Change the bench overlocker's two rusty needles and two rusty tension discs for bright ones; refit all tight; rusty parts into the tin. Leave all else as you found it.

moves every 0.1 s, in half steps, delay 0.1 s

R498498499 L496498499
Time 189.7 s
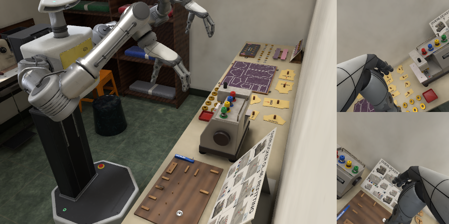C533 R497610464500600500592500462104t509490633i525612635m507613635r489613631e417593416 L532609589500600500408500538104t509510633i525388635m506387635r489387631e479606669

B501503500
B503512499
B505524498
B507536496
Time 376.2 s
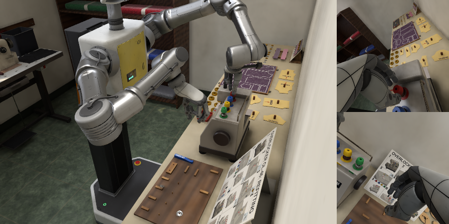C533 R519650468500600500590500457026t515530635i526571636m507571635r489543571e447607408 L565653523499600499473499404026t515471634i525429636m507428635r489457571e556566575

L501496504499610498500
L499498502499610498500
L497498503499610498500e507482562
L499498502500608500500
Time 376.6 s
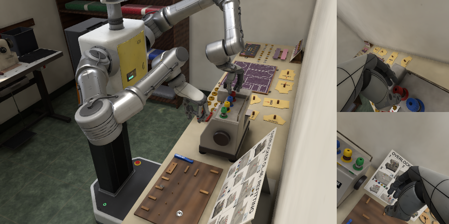C533 R519650468500600500590500457026t515530635i526571636m507571635r489543571e447607408 L566653523500600500411500454026t515471634i525429636m507428635r489457571e555559585

L499498504500608500500
L499500504498608501500
L497504503498608501500e510510605
L497508505498606501500
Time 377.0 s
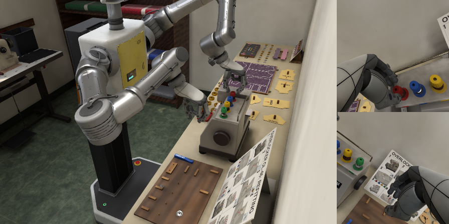C533 R519650468500600500590500457026t515530635i526571636m507571635r489543571e447608408 L566653523500600501406499533026t515471634i525429636m507428635r489457571e557559605

L499508504498604501500
L499506504496584501500e505526573
L501502502496544501500
hold
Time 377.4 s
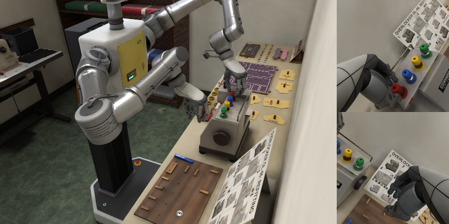C533 R519649469500600500590500457026t515530635i526571636m507571635r489543571e447607408 L566655524501600501440500580026t515471634i525429636m507428635r489457571e558562620

hold
L498498501498500501500
hold
hold
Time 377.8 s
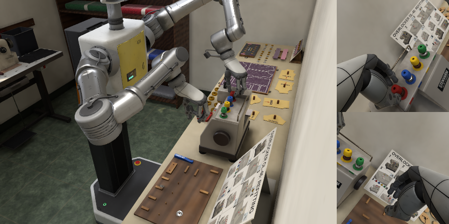C533 R519650468500600500590500457026t515530635i526571636m507571635r489543571e447607408 L566655523500600500441500580026t515471634i525429636m507428635r489457571e558563621

Lt501497500i500504500m500502500
Lt501494500i500506500m500505500
Li500506500
Lt501495500i500506500m500505500
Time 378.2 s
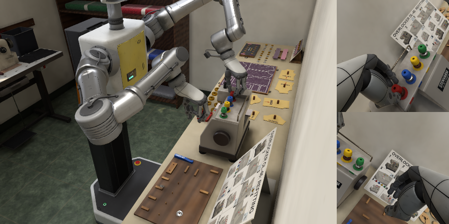C533 R519650468500600500590500457026t515530635i526571636m507571635r489543571e447607408 L566655523500600500440500580019t516467635i525433636m507432635r489457571e558563621

Lt500500499i500502499m500505500
Li500501499m500505500
Lm500505500
Lt500497499i500503499m500500499
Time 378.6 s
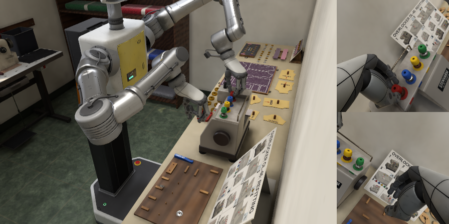C533 R519650468500600500590500457026t515530635i526571636m507571635r489543571e447607408 L566655523500600500440500580017t515468634i526434635m507437636r489457571e558563620

L497498503t501489498i499506499m500503498r500500498
Lt501486497i499507498m500504498r500500497
Lt501486497i499507498m500505498r500500497
Lt501486496i499508497m500506497r500500497
L497500503500484500500t501486496r500500497e503504489
